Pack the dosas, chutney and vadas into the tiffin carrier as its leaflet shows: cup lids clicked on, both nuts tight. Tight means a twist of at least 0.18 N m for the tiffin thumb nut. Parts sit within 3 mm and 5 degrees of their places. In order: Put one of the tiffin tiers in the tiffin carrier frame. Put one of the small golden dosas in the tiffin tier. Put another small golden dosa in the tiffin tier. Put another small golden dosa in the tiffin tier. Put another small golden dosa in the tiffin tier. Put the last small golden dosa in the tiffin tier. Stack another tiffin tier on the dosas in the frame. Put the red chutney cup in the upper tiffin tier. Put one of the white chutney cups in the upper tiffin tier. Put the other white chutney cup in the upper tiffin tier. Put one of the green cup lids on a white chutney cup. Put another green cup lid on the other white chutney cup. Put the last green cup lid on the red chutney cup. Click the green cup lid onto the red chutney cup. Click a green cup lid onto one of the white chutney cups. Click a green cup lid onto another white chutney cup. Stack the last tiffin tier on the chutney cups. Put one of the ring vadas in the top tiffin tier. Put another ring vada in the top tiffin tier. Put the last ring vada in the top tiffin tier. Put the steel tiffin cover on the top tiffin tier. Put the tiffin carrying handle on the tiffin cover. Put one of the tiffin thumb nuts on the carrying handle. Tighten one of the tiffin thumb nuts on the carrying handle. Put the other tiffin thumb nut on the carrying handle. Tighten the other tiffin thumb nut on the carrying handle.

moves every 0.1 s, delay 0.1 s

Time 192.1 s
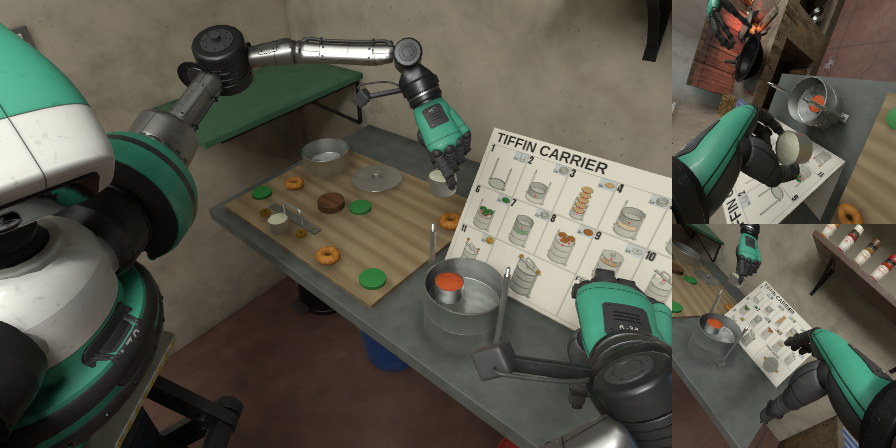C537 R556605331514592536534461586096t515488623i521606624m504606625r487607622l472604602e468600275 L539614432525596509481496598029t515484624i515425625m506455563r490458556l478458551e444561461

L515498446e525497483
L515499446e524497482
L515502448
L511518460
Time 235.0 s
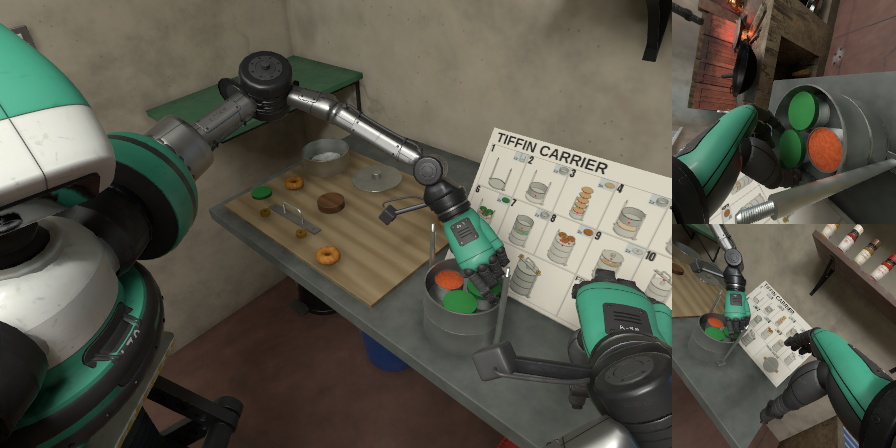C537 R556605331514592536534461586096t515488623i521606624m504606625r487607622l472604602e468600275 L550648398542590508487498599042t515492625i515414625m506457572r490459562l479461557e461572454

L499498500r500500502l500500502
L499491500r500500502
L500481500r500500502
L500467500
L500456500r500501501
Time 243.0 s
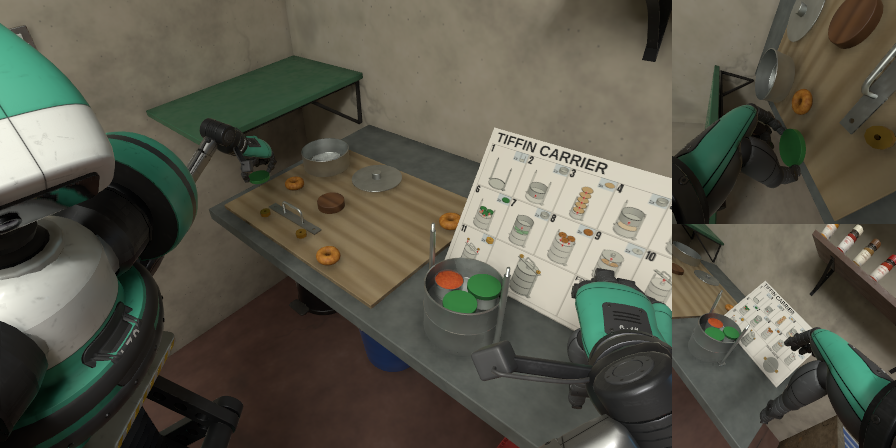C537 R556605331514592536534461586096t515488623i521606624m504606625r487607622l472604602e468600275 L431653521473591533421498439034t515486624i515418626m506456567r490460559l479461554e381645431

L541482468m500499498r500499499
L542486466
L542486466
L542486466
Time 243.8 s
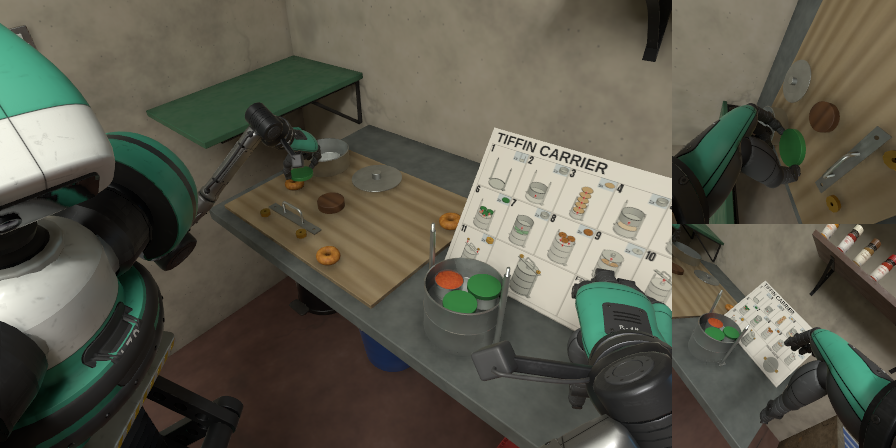C537 R556605331514592536534461586096t515488623i521606624m504606625r487607622l472604602e468600275 L465640494473591533421498439035t515486624i515418626m506455564r490459558l478460553e396645442

L542485466
L542486466
L542486466
L543486466e536470527
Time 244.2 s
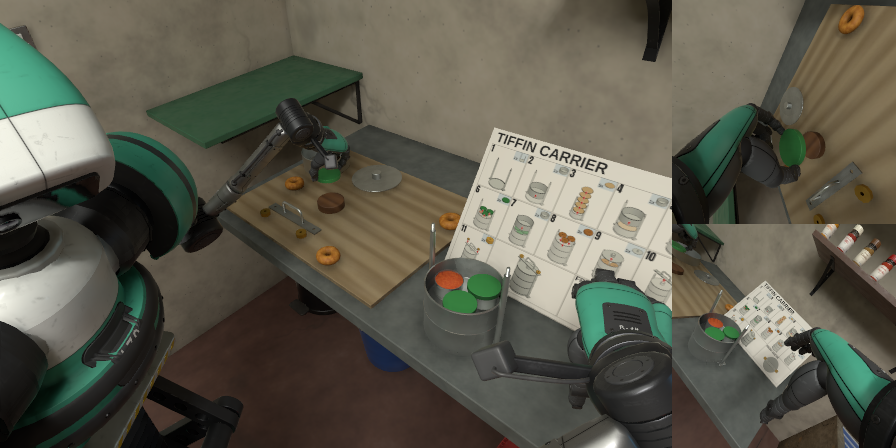C537 R556605331514592536534461586096t515488623i521606624m504606625r487607622l472604602e468600275 L483634480473590533421498439035t515486624i515418626m506455564r490459558l478460553e410641450

L543485466e530449538
L542486466t501493499r500499499l500499499e530437538
L540487466e534437528
L532489470e530449516
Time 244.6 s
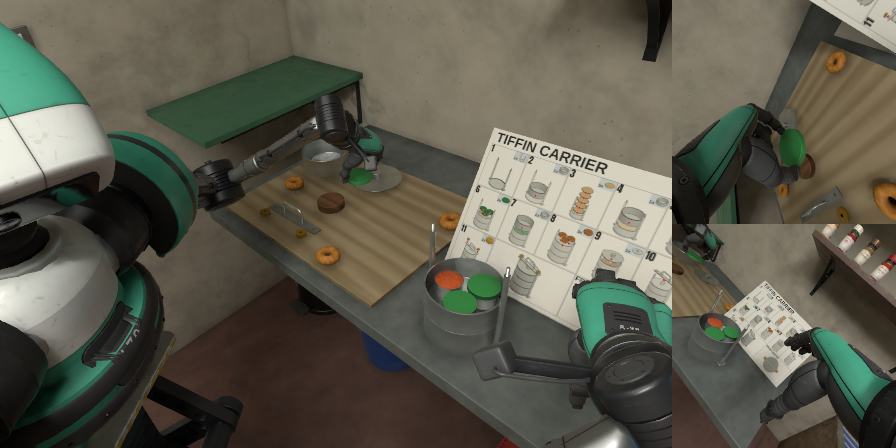C537 R556605331514592536534461586096t515488623i521606624m504606625r487607622l472604602e468599275 L500628466472590533421498439035t515486624i515418626m506455564r490458558l478459552e424622463

L524490474e525461507
L519491476e522471502
L517492477e523482497
L515493477e522486495
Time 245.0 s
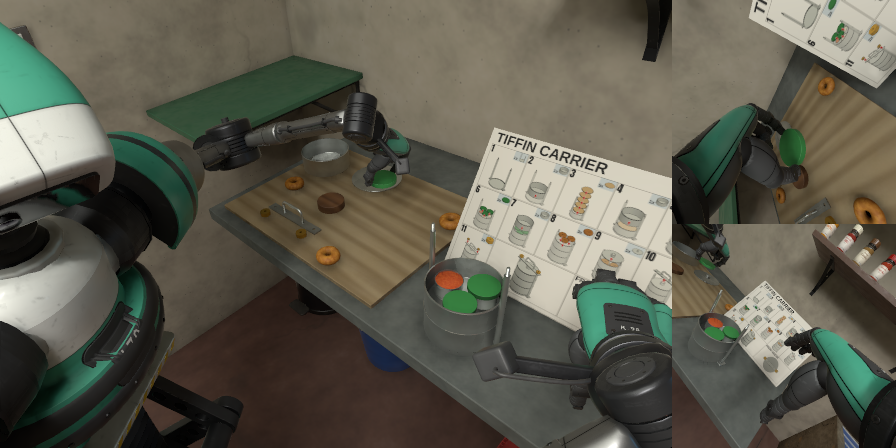C537 R556605331514592536534461586096t515488623i521606624m504606625r487607622l472604602e468600275 L511624455472590533421498439035t515486624i515418626m506455564r490458557l478459552e436604468

L514494476e520483495
L511494478e517479496
L510494478e515478496
L510493477e518478493
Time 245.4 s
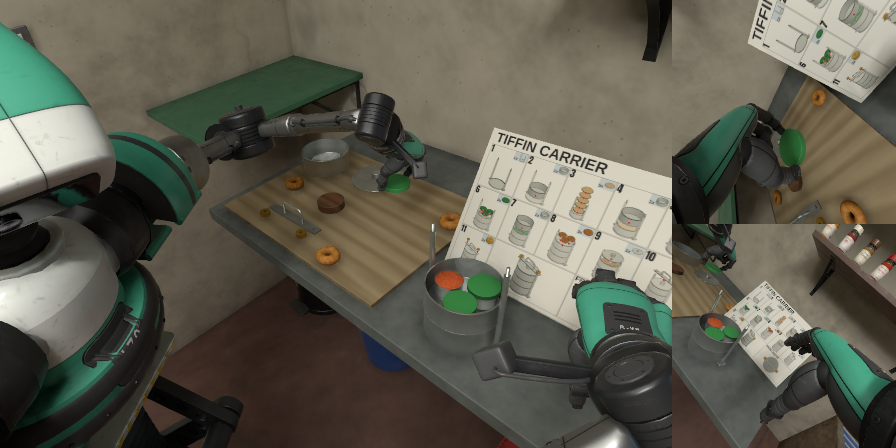C537 R556606331514592536534461586096t515488623i521606624m504606625r487607622l472604602e468600275 L517621447472590533421498439035t515486624i515418626m506455564r490458557l478459552e445598466

L512493475e521478490
L512493473e522479488
L513493472e522480486
L516493464e527478480
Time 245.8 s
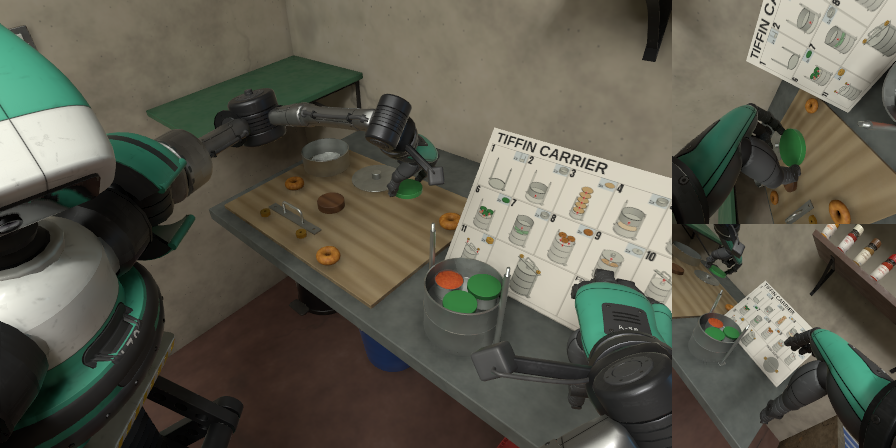C537 R556606331514592536534461586096t515488623i521606624m504606625r487607622l472604602e468600275 L522619437473591532421498439035t515486624i515418626m506455564r490458557l478459552e453589462

L520494455e533478472
L523495449e536480465
L523500449e534484462
L521511454e529487463
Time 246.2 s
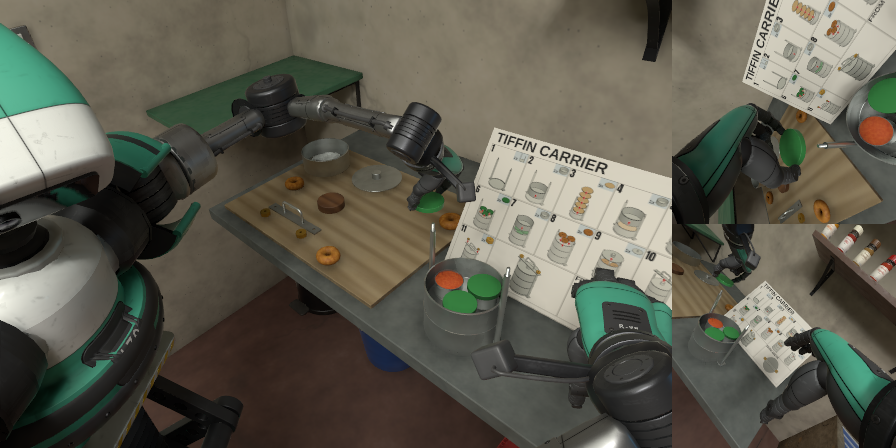C537 R556605331514592536534461586096t515488623i521606624m504606625r487607622l472604602e468599275 L530617420473591532421498439035t515486624i515418626m506455564r490458557l478459552e466580451

L517522463e521488469
L509534479e513499481
L503540492e506509493
L499536500
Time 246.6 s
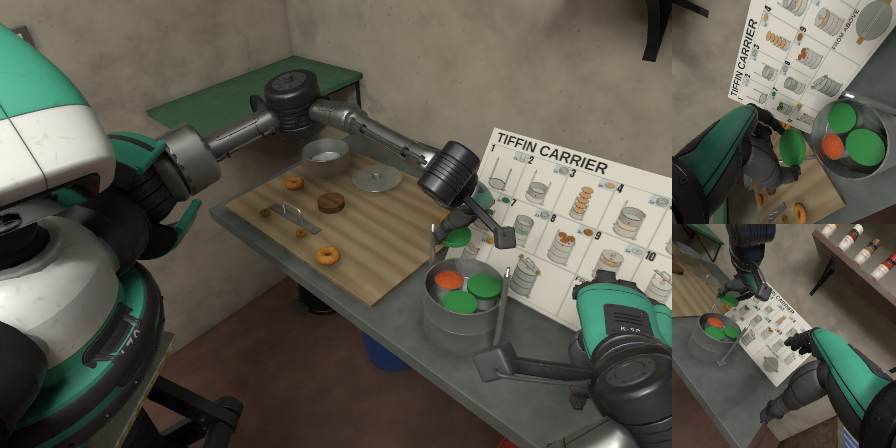C537 R556606331514592536534461586096t515488623i521606624m504606625r487607622l472604602e468600275 L537625404472590532421498439035t515486624i515418626m506455564r490458557l478459552e475576439

L499524501
L499512501
hold
hold
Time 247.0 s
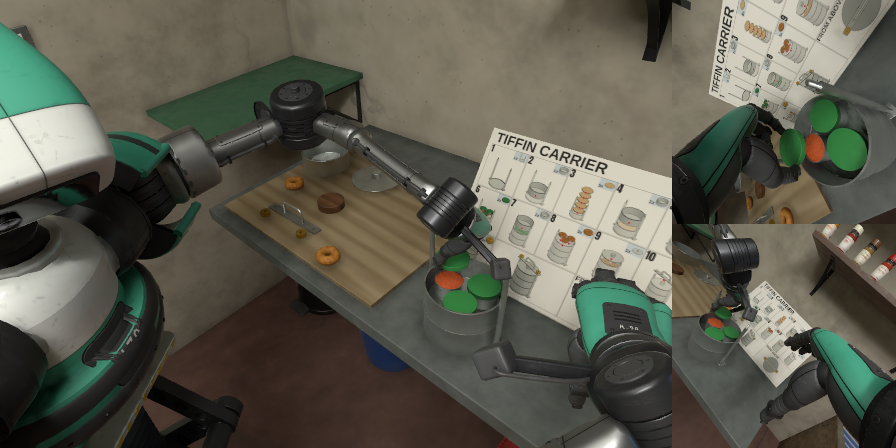C537 R556605331514592536534461586096t515488623i521606624m504606625r487607622l472604602e468600275 L537636404473591532421498439035t515486624i515418626m506455564r490458557l478459552e476580439

hold
L498504500
L496510500
L497518501
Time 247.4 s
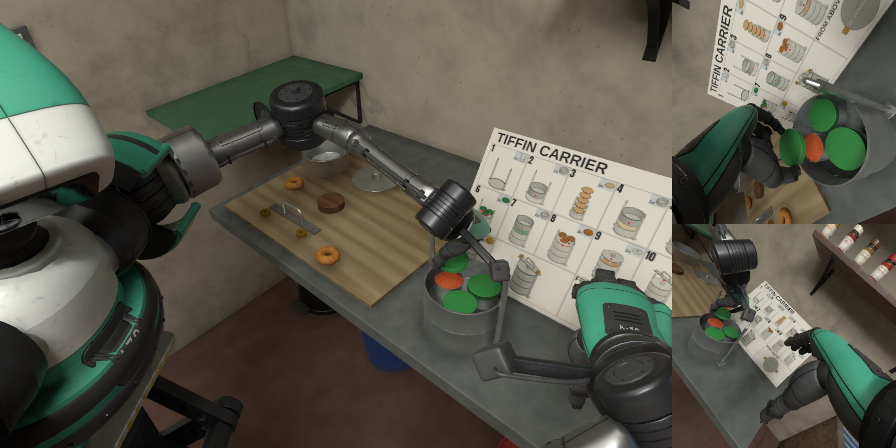C537 R556605331514592536534461586096t515488623i521606624m504606625r487607622l472604602e468600275 L536637404473591532421498439035t515486624i515418626m506455564r490458557l478459552e476581439

L498522500
L499520500
L500515500
L500508500
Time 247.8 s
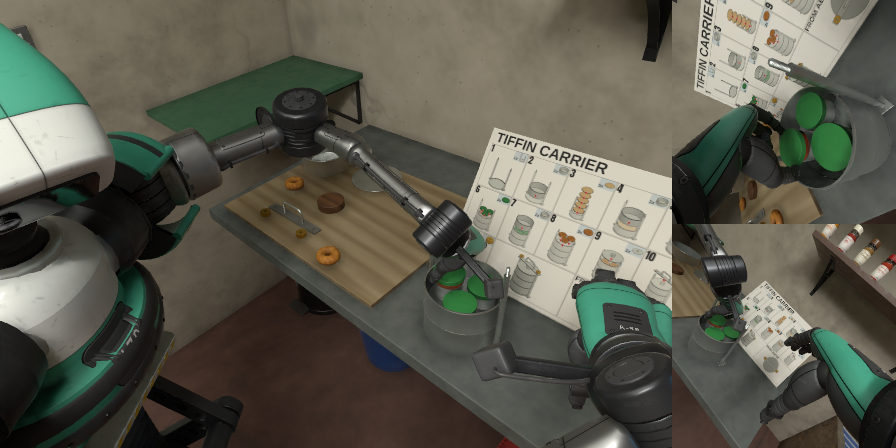C537 R556606331514592536534461586096t515488623i521606624m504606625r487607622l472604602e468600275 L536645404473591532421498439035t515486624i515418626m506455564r490458557l478459552e476584439

hold
hold
hold
L500501500
L500503500
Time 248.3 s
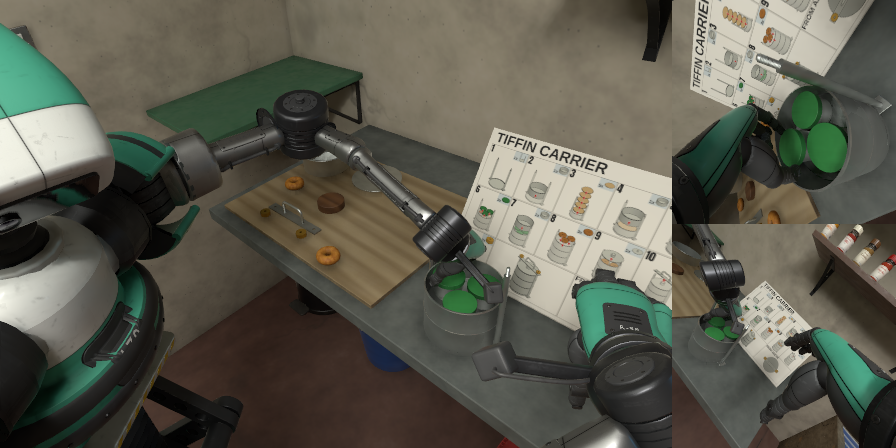C537 R556605331514592536534461586096t515488623i521606624m504606625r487607622l472604602e468600275 L536647404473591532421498439035t515486624i515418626m506455564r490458557l478459552e476585439

L500504500
L500504500
hold
Lt501494500i500505500
